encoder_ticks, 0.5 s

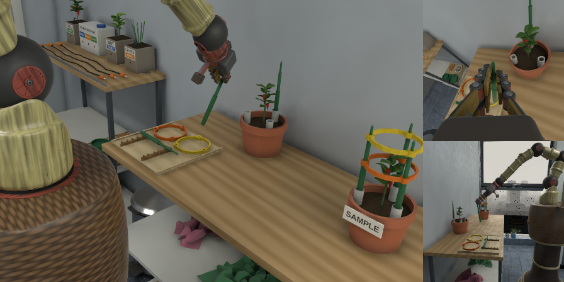R joints -6 -21 84 73 94 27 -94, 647 194 1084, 59 52 -62, 41 -85 -32, 9. Torso joints 322. Camera -160 -783 1501, 56 70 -44, 79 -61 3
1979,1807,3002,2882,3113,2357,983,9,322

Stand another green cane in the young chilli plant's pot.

2000,1787,3011,2851,3135,2354,729,0,323
